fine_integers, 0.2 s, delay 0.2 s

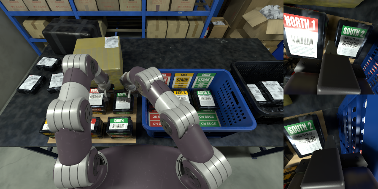R 536 42 136, 20 -19 -96, -1 -98 19, 0. L 539 232 141, 20 5 -98, -1 -100 -5, 0. Base. Head 0 55. Camera 16 2 895, 57 0 -82, 0 -100 0
53645,4173,13634,29334,189,2911,0,53864,23179,14053,-30743,185,-3098,0,0,0,0,17,9628

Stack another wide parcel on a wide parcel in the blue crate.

53666,4087,10251,29393,224,2985,0,53900,23101,10665,-30719,199,-3190,0,-3,6,2,11,9626
